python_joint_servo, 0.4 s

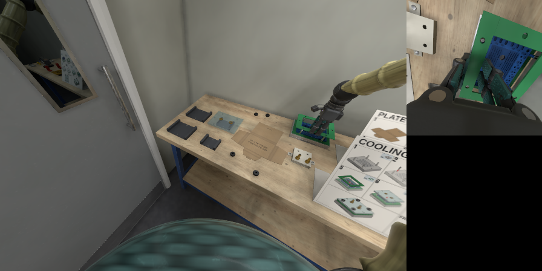R joints 145 34 -10 91 -28 -48 110, 719 -604 93, 1 0 -100, 86 -51 1, 28. Torso joints 594. Base. Camera 132 2 596, 72 3 -70, 4 -100 0
arm.servo_j([2.529, 0.593, -0.181, 1.597, -0.481, -0.830, 1.923])
arm.gripper.move(0.028)
torso.move(0.594)
base.move(0.000, 0.000, 0.000)

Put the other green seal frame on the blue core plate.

arm.servo_j([2.514, 0.594, -0.180, 1.596, -0.480, -0.815, 1.921])
arm.gripper.move(0.000)
